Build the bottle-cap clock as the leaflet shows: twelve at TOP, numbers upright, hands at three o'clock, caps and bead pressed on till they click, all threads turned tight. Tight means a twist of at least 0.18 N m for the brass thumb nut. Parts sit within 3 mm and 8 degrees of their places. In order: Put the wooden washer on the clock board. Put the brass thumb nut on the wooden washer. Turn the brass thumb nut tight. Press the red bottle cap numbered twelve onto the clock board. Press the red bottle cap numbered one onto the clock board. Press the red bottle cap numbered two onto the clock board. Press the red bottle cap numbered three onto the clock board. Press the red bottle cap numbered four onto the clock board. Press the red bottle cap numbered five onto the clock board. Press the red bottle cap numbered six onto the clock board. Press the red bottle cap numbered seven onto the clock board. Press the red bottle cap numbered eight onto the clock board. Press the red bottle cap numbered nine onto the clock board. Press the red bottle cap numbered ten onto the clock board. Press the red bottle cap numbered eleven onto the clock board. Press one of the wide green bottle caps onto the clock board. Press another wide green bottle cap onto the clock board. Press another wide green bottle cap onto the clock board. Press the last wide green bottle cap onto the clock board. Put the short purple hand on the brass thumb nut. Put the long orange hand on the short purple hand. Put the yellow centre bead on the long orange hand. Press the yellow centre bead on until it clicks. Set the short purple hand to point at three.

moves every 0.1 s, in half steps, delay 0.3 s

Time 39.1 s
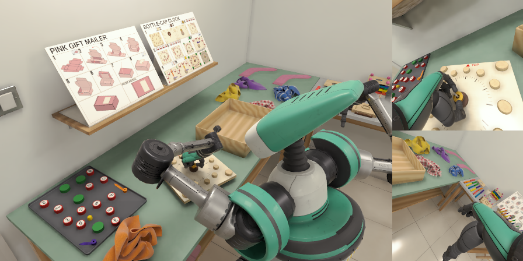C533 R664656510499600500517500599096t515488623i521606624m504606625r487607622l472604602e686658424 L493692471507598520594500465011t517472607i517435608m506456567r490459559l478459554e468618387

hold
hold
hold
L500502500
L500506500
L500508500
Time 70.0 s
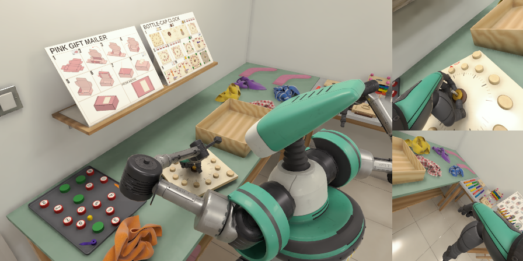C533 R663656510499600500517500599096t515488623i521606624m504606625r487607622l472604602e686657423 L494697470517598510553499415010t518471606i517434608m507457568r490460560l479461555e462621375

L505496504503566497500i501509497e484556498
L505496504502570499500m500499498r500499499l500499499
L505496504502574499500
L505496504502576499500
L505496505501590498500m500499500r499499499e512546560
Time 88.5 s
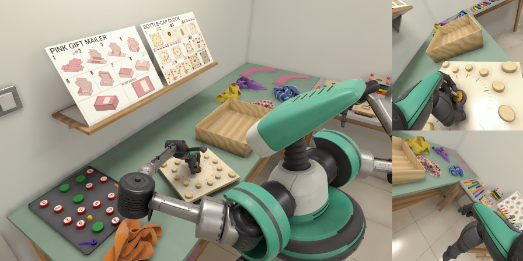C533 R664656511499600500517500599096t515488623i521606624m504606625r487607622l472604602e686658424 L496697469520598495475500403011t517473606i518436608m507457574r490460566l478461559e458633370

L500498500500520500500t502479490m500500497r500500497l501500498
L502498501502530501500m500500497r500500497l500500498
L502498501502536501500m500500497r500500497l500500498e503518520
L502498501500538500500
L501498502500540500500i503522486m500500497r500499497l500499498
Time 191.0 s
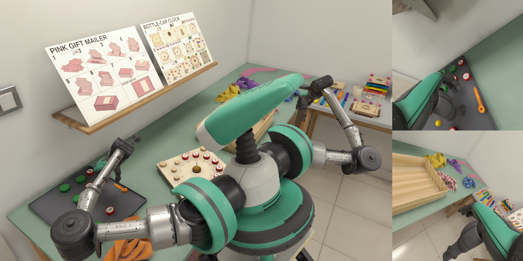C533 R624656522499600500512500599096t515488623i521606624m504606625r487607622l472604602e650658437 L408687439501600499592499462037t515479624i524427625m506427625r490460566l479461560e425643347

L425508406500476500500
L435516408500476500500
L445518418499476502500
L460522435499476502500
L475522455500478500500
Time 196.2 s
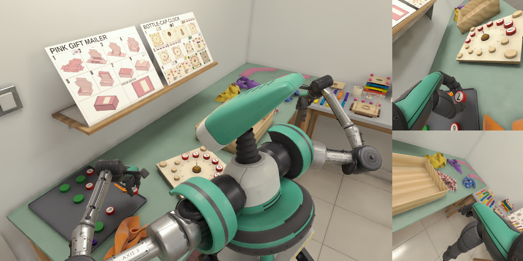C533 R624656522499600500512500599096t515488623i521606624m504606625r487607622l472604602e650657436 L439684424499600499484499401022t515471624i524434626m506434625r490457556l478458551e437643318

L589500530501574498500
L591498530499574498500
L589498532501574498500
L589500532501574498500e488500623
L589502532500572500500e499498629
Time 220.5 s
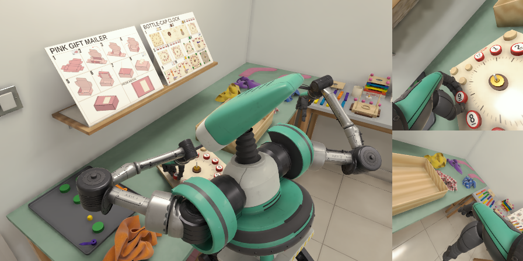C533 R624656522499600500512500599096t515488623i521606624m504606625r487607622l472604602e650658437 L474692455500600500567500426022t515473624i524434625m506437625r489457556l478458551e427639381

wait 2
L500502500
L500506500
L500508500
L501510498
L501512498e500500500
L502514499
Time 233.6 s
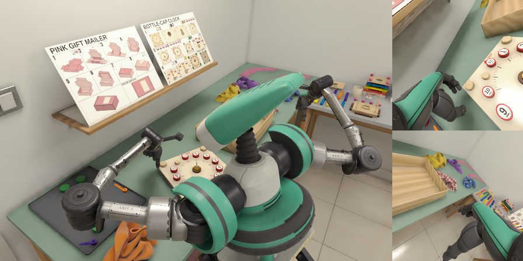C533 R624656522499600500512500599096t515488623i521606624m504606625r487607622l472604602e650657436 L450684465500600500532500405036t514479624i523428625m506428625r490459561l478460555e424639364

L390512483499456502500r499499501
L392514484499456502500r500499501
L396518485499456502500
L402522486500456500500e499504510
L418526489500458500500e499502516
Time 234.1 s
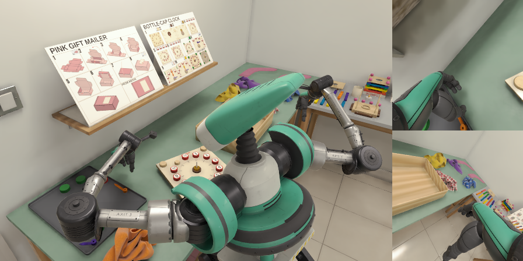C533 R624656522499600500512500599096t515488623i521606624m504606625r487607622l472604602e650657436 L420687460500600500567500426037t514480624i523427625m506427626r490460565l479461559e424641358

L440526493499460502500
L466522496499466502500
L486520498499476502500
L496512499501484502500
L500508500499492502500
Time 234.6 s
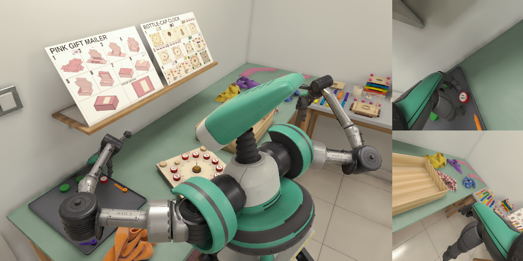C533 R624656522499600500512500599096t515488623i521606624m504606625r487607622l472604602e650657436 L397693456501600500591499458037t514480624i523427625m506427626r490460566l479461559e424642361

hold
hold
hold
L502506501502498501500
L503512503
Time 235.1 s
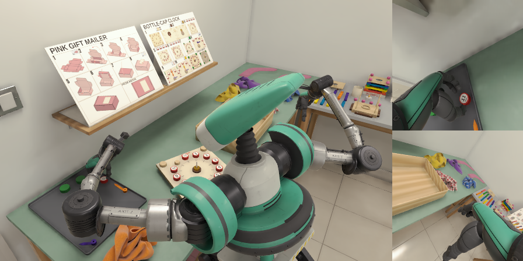C533 R624656522499600500512500599096t515488623i521606624m504606625r487607622l472604602e650657436 L395696456500600499595500470037t514480624i523427625m506427626r490460566l479461559e424643364

L501518502
L499520502
L500516500501500498500
L502510501
L500506500
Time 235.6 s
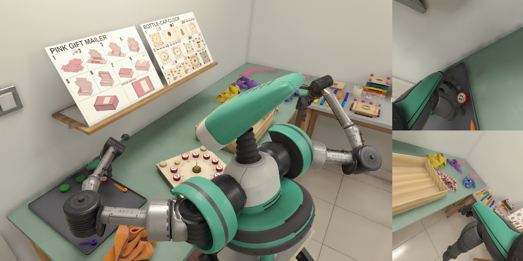C533 R624656522499600500512500599096t515488623i521606624m504606625r487607622l472604602e650657436 L395699456499600500596500471037t514480624i523427625m506427626r490460566l479461559e424644364

L500502500
hold
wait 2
Lt501497500i500502500m500503500
Lt501495500i500504500m500505500
Li500504500m500505500
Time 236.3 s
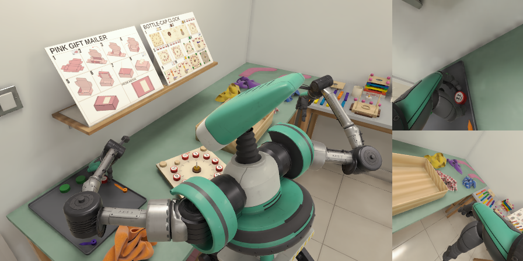C533 R624656522499600500512500599096t515488623i521606624m504606625r487607622l472604602e650657436 L395702456500600500596500471037t514480624i523427625m506427626r490460566l479461559e424646365

Lt500496500i500504500m501506500
Lt500496500i500504500m501506500
Lt500501500i500504500m500501499
Li500505500
Lt500493498i500502499m500505498
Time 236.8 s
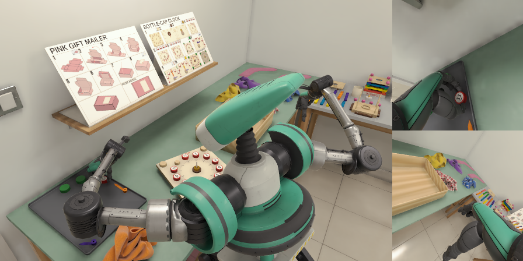C533 R624656522499600500512500599096t515488623i521606624m504606625r487607622l472604602e650657436 L395702456500600500596500471027t515475624i523432625m506433626r490460566l479461559e424646365

Lt501482496i499505499m500509498r500500498l500500498
Li499504498r500500497
L501498498t501482496i499507498m499509497l501500497
L501490498t501482495i499508497m499510496r500500497
L502478501500502500500m499511496r500500497l501499498
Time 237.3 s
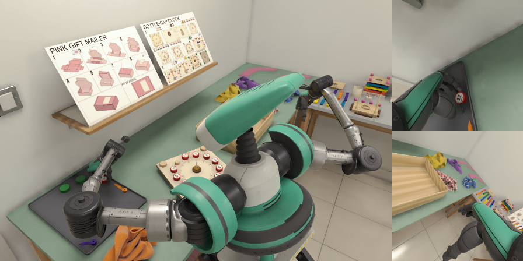C533 R624656522499600500512500599096t515488623i521606624m504606625r487607622l472604602e650657436 L395702456500600500596500471024t515474624i524434625m507435625r490460565l479461558e424646365

L513462499500510500500t501481495i499509498r500500497l500500498
L528452498500518500500r500500497l500500498e499478481
L555454495500530500500t501480494l500500498
L585462495500540500500i498509497m500511495r500499497l500499498
L601474496500542500500t502478493i498510497m500512495l500499498
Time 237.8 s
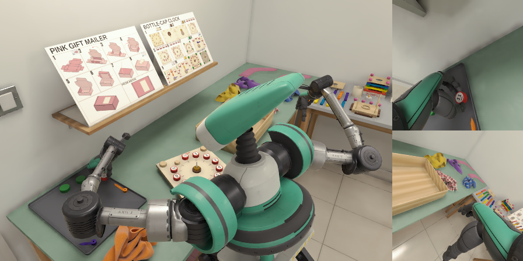C533 R624656522499600500512500599096t515488623i521606624m504606625r487607622l472604602e650657436 L398694456500600500594500465023t515473624i524434625m505436625r491460560l479461554e424643362

L609482498500542500500t502476492i498511496m500513494
L612488503499544498500r499499499l500499499e501492490
L610490507499544498500t502475492l500499499e500490500
L610490515500544500500r499499499e499492516
L610492523500544500500e499498531
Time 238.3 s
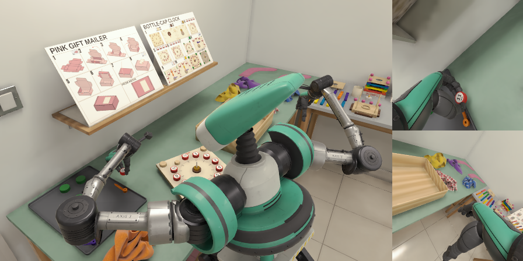C533 R624656522499600500512500599096t515488623i521606624m504606625r487607622l472604602e650657436 L421688456499600500576501435023t516473624i524435625m505436625r491459557l479459552e424641357

L605488534501544498500e501496546
L601490541499542498500e502494557
L595494554501542498500e507498571
L588494563501544498500e511498576
L574500561501544498500e514500568
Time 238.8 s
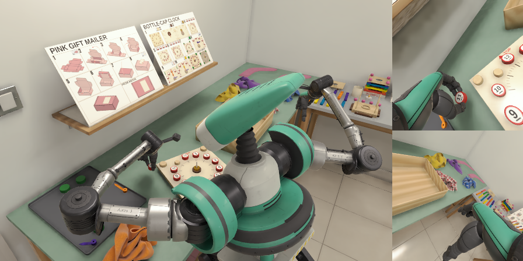C533 R624656522499600500512500599096t515488623i521606624m504606625r487607622l472604602e650657436 L450685463499600500544500410023t516473624i524435625m505436625r490458556l478458551e424639363

L559506554502542501500
L540514541502538499500
L526520526502532499500
L511516513502522499500t501475492r500499500
L503512505501512498500
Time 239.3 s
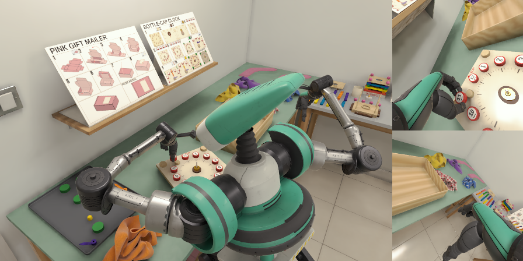C533 R624656522499600500512500599096t515488623i521606624m504606625r487607622l472604602e650657436 L470685478499600500506500400023t516473624i524435625m505436625r490458556l478458551e427639381

L498506499500506500500
L498504499
hold
L500500500
hold
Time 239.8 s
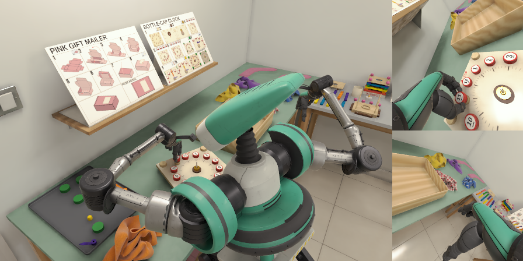C533 R624656522499600500512500599096t515488623i521606624m504606625r487607622l472604602e650657436 L473689481500600500491500400023t515473624i524435625m505436625r490457556l478458551e428642384

hold
L501502498501502498500
L501506498501504498500
L501510498500506500500
L502510501
L502510501500502500500
L500510500
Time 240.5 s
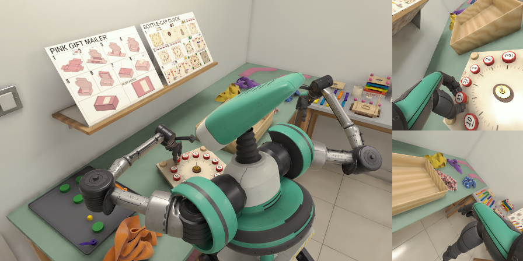C533 R624656522499600500512500599096t515488623i521606624m504606625r487607622l472604602e650657436 L473690481500600500489500401023t515473624i524435625m505436625r490457556l478458551e428643383

L501512498
L501512498
L500512500
L500510500
L500512500
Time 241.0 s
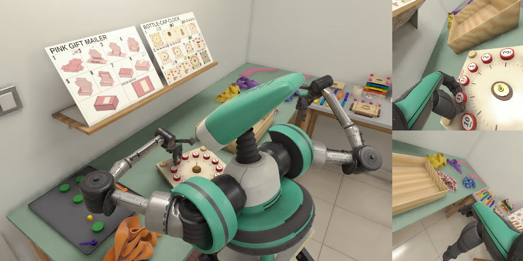C533 R624656522499600500512500599096t515488623i521606624m504606625r487607622l472604602e650657436 L473693481500600500488500401023t515473624i524435625m505436625r490457556l478458551e428644384

L500516500
L501518498
L501522498e500502500
L500526500
L501528498498500499500
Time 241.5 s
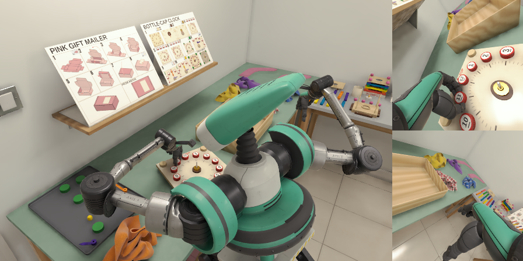C533 R624656522499600500512500599096t515488623i521606624m504606625r487607622l472604602e650657436 L473695481500600501488501401022t515473624i524435624m505437624r490457556l478458551e428645384

L500500500
L498500499498500499500
hold
hold
hold
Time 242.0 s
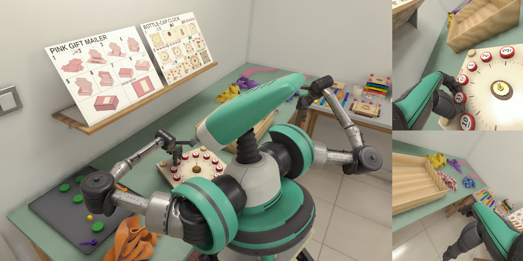C533 R624656522499600500512500599096t515488623i521606624m504606625r487607622l472604602e650657436 L473695481500600500488500401023t514474624i524435624m505437624r490457556l478458551e428645384

hold
L501502498498500499500t501485496i499506499m500506498
L501500498t500499500i500501500m500501500
L500492500t500501500i500499500m500499500
L499480498t500502500i500499500m500499500
L494462492498504499500t500502500i500498500m500499500
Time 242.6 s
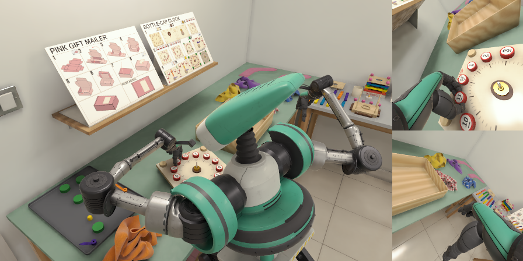C533 R624656522499600500512500599096t515488623i521606624m504606625r487607622l472604602e650657436 L473695481500600500488500401023t515474624i524434625m505436624r490457556l478458551e428645383

L485450479498506499500t500502500i500498500m500498500
L467456457500510500500t500503500i500497500m500495500r500502502l500501502
L448470433500514500500t500502500r500502506l500501503
L434484417500514500500i500498500m501497500r500500505l501503504e484498396
L430496409501514498500t501500500r500500503l501501505e491502385
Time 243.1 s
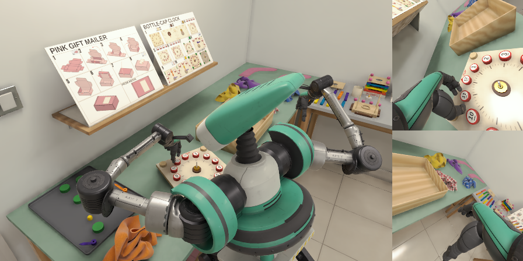C533 R624656522499600500512500599096t515488623i521606624m504606625r487607622l472604602e650657436 L469686476500600500483500401031t514478625i524431625m505432625r490458557l478459552e426642378

L429504407501514498500t501499500m501499501r500500502
L429508407498514499500r500500502l500500503
L427508406498514499500m500499500r500500502
L426508408501514498500r500500502l500500502
L426508408501514498500r500500502
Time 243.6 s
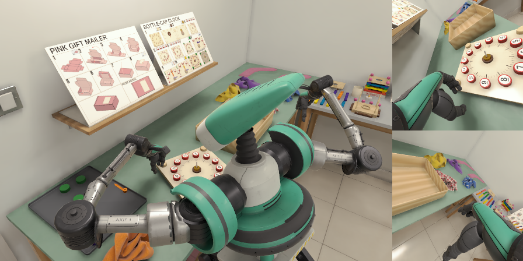C533 R624656522499600500512500599096t515488623i521606624m504606625r487607622l472604602e650657436 L453684454500600500472500404034t515478625i524429625m507429625r490459562l479461557e424643354

L427508406498514499500
L425510406498514499500r500501501
L425510406500516500500
L425510406500516500500
L426510408498514499500
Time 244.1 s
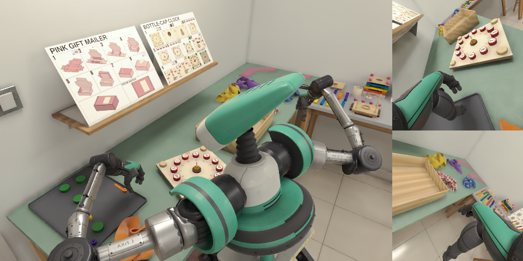C533 R624656522499600500512500599096t515488623i521606624m504606625r487607622l472604602e650657436 L434687429500600500460500408034t515478625i524429625m506428625r490459565l478461560e431644329

L431516414498514499500
L439522424500514500500
L453526441500514500500
L466526459498512499500
L481522478498510501500
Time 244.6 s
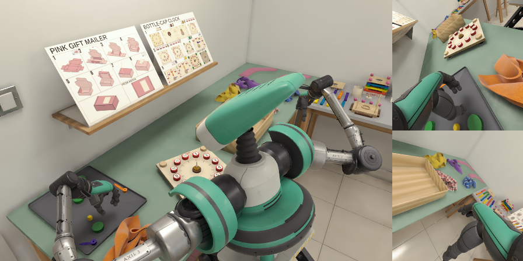C533 R624656522499600500512500599096t515488623i521606624m504606625r487607622l472604602e650657436 L416690404500600500447500415034t515478625i524429625m506428625r490460566l478461560e439643315

L494516492
L499510498500504500500
L500506500
hold
hold
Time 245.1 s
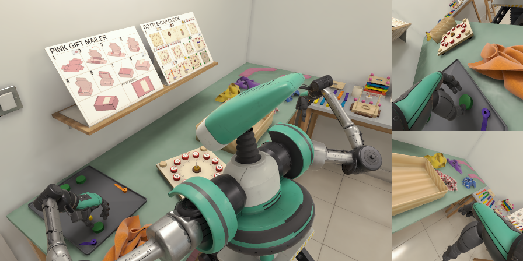C533 R624656522499600500512500599096t515488623i521606624m504606625r487607622l472604602e650657436 L409695396500600499440500420034t515478625i524429625m506428625r490460566l478461560e440643314

hold
L495506495t500506499i500494500m500495500
L492512491t500506499
L493516494499498502500t500504500
L497516497
L500518500500500500500
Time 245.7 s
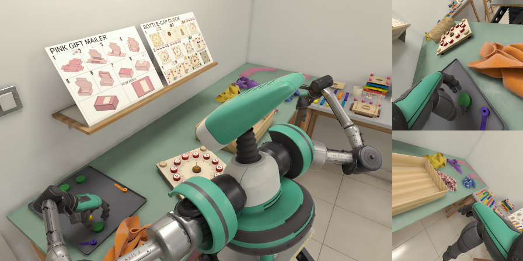C533 R624656522499600500512500599096t515488623i521606624m504606625r487607622l472604602e650657436 L409697396500600500439500420040t515480624i524426625m507426625r490460566l478461560e440643314

L500516500
L500512500
L500508500
hold
hold
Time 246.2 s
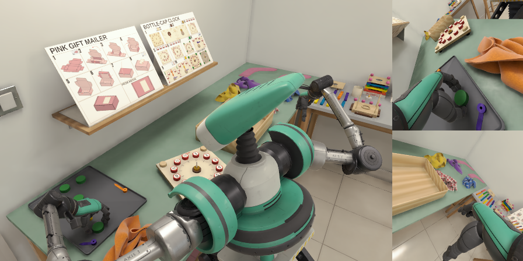C533 R624656522499600500512500599096t515488623i521606624m504606625r487607622l472604602e650657436 L408701395500600500440499420044t515483624i524423625m507424625r490460566l478461560e440644314

hold
Lt500494500i500504500m500505500
hold
Lt500494500i500504500m500505500
Lt500496500i500504500m500505500
Lt500501500m499500500
Lt500496499i500501500m500502499
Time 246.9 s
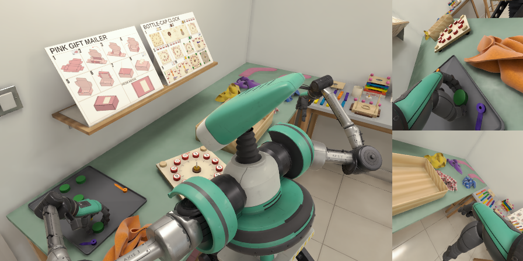C533 R624656522499600500512500599096t515488623i521606624m504606625r487607622l472604602e650657436 L408702395500600500440499420037t515479624i524426625m507427625r490460566l478461560e440644314

Lt501485496i499504499m500506498r500499498l501500498
Lt502476493i499508498m500510496r500500497
L500494500t502479494i499509498r500500497l501500497
L500484500i499510498m500511497r500500497
L505470505r500500497l501500497
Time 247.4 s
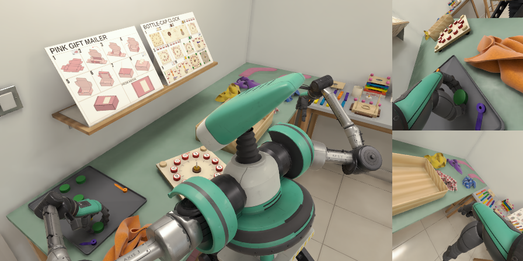C533 R624656522499600500512500599096t515488623i521606624m504606625r487607622l472604602e650657436 L408702395500600500440499420032t515476624i524428625m506429625r490460565l479461559e440644314

L510456515r500500497
L521452535
L539458559r500499497l500500498
L550468579
L554478586
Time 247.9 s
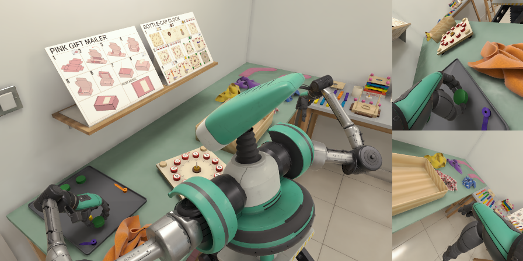C533 R624656522499600500512500599096t515488623i521606624m504606625r487607622l472604602e650657436 L409695398500600500440500420031t515475624i524428625m507430625r490460560l479461555e440643314

L556486589r500499498l500499498
L557490591500500500500t502479494i498510498m499511496
L557490591t502478494i498511498m499512496r499499499e469506566
L557490591t502476493i498512497r499498499l500499499e471502573
L558490589
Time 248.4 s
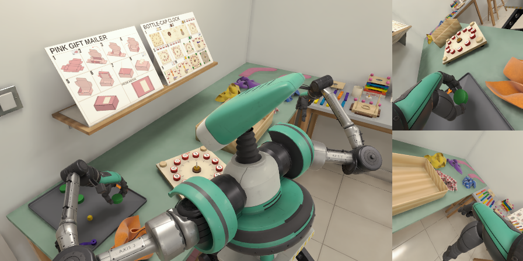C533 R624656522499600500512500599096t515488623i521606624m504606625r487607622l472604602e650657436 L423688420500600499440499420031t515475624i524428625m507430625r490459557l479460552e433646324

L558492589500502500500
L557492591
L555492591e487498590
L556492589
L558492589
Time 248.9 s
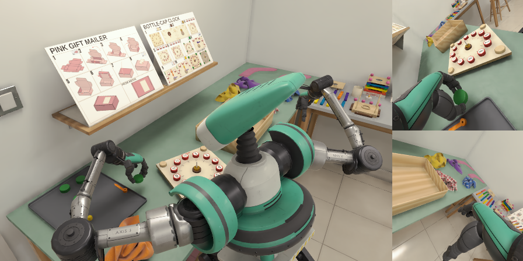C533 R624656522499600500512500599096t515488623i521606624m504606625r487607622l472604602e651657436 L438686445500600499439499420031t515475624i524429625m506430625r490457556l478459551e426647344

L554498586501500502500
L547506576
L535514558e510498559
L522518540
L510518522
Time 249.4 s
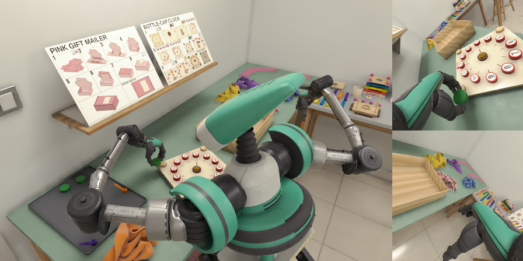C533 R624656522499600500512500599096t515488623i521606624m504606625r487607622l472604602e650657436 L453685469500600499439499420031t515475624i524429625m506430625r490457556l478459551e425648369

L504516507t501480495i499510498m500510497
L502510501t501484496i499507498m500508497
hold
L498502499
hold
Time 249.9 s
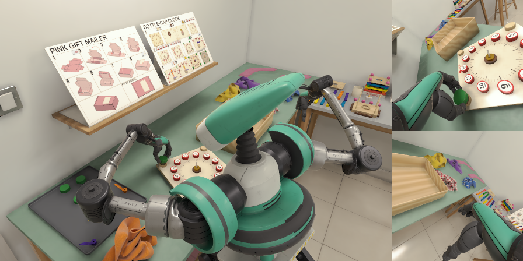C533 R624656522499600500512500599096t515488623i521606624m504606625r487607622l472604602e650657436 L457689477500600499440499420031t515476624i524429625m506430625r490457556l478459551e427648379

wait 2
L501502498
L499506498
L499510498
L498510499501500498500
L498510499
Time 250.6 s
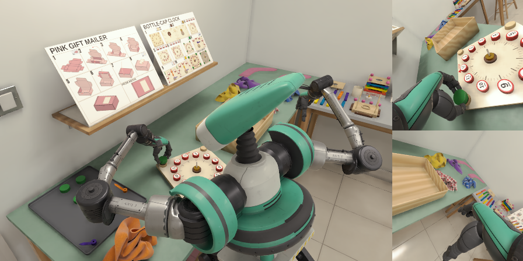C533 R624656522499600500512500599096t515488623i521606624m504606625r487607622l472604602e650657436 L457690477500600500440499420031t515476624i524429625m506430625r490457556l478459551e427649379

L500510500
L500510500
L500510500
L500512500
L500512500
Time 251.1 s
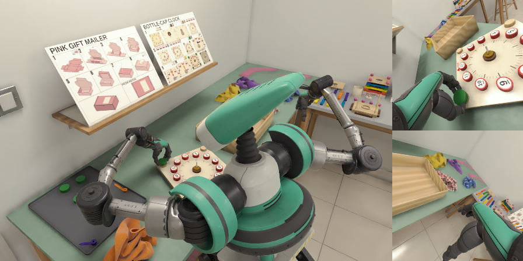C533 R624656522499600500512500599096t515488623i521606624m504606625r487607622l472604602e650657436 L456693477500600500440500420031t515476624i524429625m506430625r490457556l478459551e427651378

L500512500
L500512500t500482496i499508499
L500516500t500480495i499509499m500509498
L500520500t500477493i499510498m500510497
L498524499t501475493i499511498m500511497
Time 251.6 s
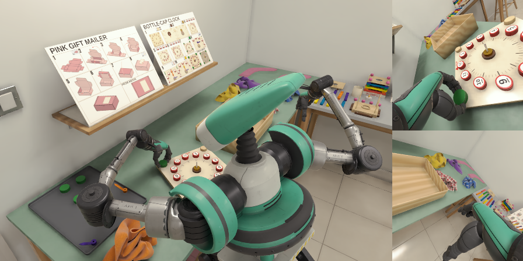C533 R624656522499600500512500599096t515488623i521606624m504606625r487607622l472604602e650657436 L457695477500600500439500420031t516476624i523429624m506430624r490457556l478459551e427652378

L498528499
L498502501500500500500t502475492
hold
hold
hold
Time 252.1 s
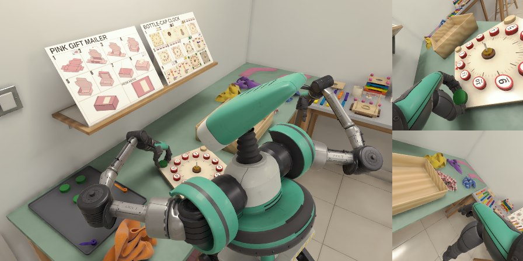C533 R624656522499600500512500599096t515488623i521606624m504606625r487607622l472604602e650657436 L457696477500600501440501420031t515476624i524430625m506431624r490457556l478459551e427652378

hold
hold
L499500502
hold
hold
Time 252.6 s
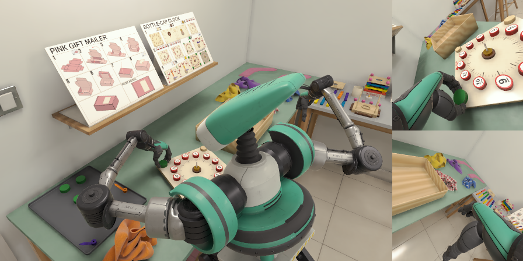C533 R624656522499600500512500599096t515488623i521606624m504606625r487607622l472604602e650657436 L457696477500600501440501420031t516476624i524429625m506431625r490457556l478459551e427652378

hold
L500500500
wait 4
L500502500498500501500t500486497i499506499m500506498
Lt500499500i500501500m500501500
L500494500498500501500t500501500i500499500m500499500
L498482499498498499500t500501500i500498500m500499500
L492462491498496499500t500501500i500498500m500498500
L485450479500492500500t500502500i500498500m500498500
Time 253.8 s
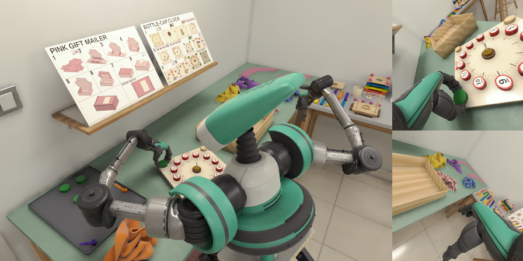C533 R624656522499600500512500599096t515488623i521606624m504606625r487607622l472604602e650657436 L457696477500600500440500420032t516477624i524429625m506430625r490457556l478459551e427652378

L470454454500486500500t500505500i500496500m500495500r500501502l500501502
L453468430500480500500i500497500r500502506l500502505
L435484413500478500500r500501504l500501504e491488400
L423498405498478499500i499500500r500503504e498490389
L414506409499480498500r500502504l501501503e507496396
